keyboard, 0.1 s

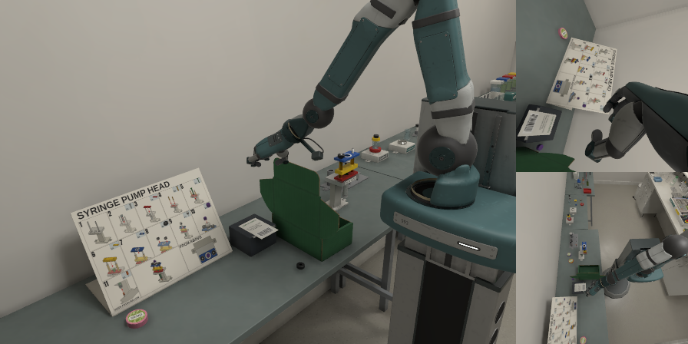R 9 425 1041, -8 79 61, -99 0 -13, 24, tips 16 20 106, 17 73 107, 6 44 74. Base. Camera 763, -2 39 92, 100 4 0

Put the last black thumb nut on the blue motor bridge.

> a1 f19 w1 k1
